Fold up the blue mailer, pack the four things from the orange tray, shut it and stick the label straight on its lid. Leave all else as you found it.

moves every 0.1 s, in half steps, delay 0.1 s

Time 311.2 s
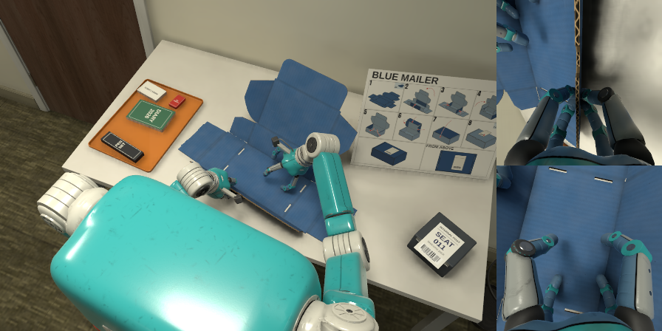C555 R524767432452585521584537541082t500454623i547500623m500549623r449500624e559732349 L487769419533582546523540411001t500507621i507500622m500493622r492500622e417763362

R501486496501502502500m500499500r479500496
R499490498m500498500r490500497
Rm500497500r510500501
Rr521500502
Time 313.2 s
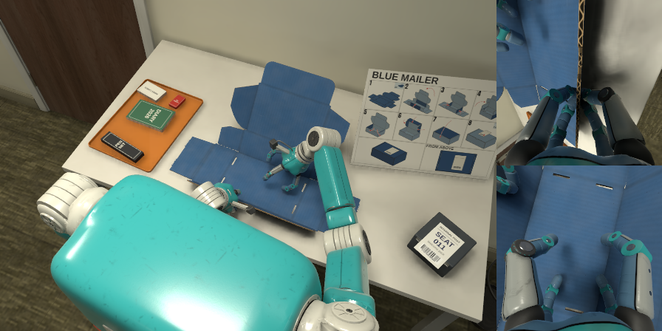C555 R522766428448585508570537562080t500454623i547500623m500547623r453500623e559728352 L491769406520582554546541421001t500507621i507500622m500493622r492500622e425763350

hold
hold
hold
R512492486500504500500t500496500i504500500m500504499r496500500 Lt500480485i470499473m499531473r532499472
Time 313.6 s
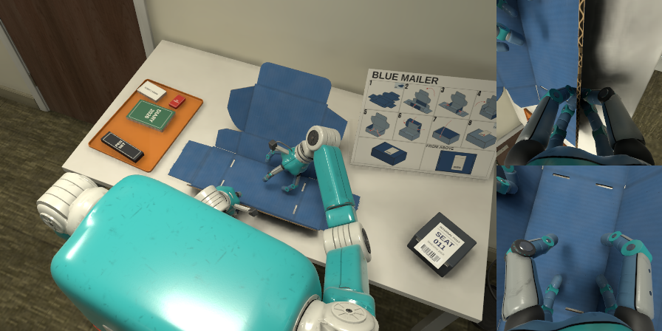C555 R522766428448585507569537562080t500454623i547500623m500547623r453500623e559728352 L490769406519582554547541421001t500507621i507500622m500493622r492500622e425763350

R525490473500508500500t500487500i512500500m500512499r487500500 Lt500493496i488499493m500512493r513499493
R534490468500510500500t500479500i520500500m500520500r479500500 Lt500501500i501500500m500499500r499500500
R532488469500510500500t500481500i519500500m500519500r481500500 Lt500502500i502500500m500498500r498500500
R530488469500510500500 Lt500503500i503500500m500497500r497500500
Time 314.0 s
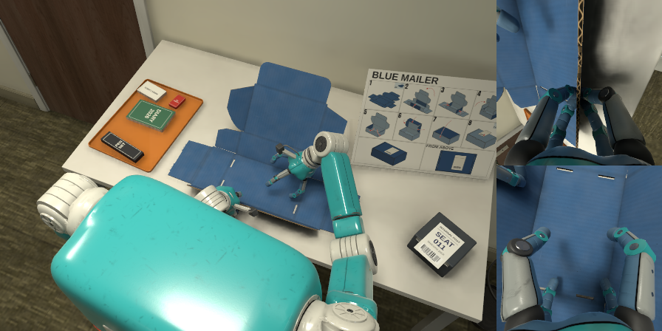C555 R529764422448585511573537557115t500435623i564500623m500564624r436500624e564734346 L490769406520582554546540421005t500510622i509500623m500491623r491500623e425763350

R530490469500508500500t500495500e529518467 Lt500503499i503500499m500496499r496500499
R528494470500508500500t500499500 Lt500514500i514500500m500486500r486500500
R524498476500508500500 Lt500525500i525500500m500475500r475500500e499500509
R512500486t500501500 Lt500529501i528500501m500471501r472500501e485504545
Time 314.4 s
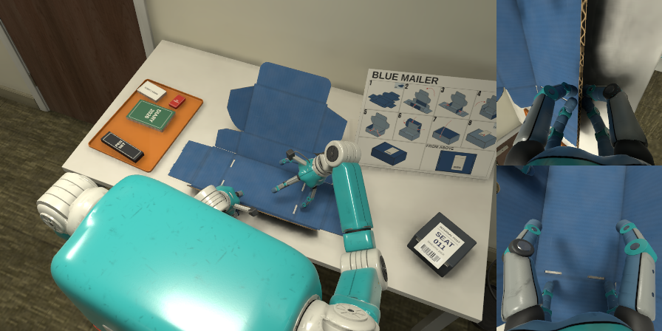C555 R535763416449585514577537552125t500430623i569500623m500569623r431500623e570738339 L490769406520582554547540421029t500522622i520500622m500480622r480500623e425763350

Lt500525501i527500501m500473501r473500501e474502582
R500498500 L500498500r483500500e469494600
L501498497498500501500t500507500e474486603
Lt500502500e480480601
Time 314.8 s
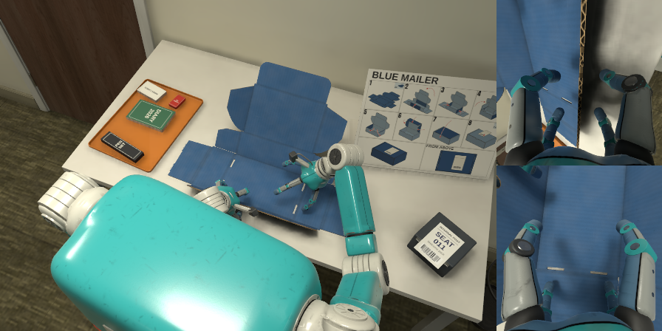C555 R535763416449585515577537552124t500431623i569500623m500569623r431500623e570738338 L491769406519582554547540421079t500547623i545500623m500454623r454500623e419762370

Le484474600
Le489468596
Le494462592
L499498498e499456589
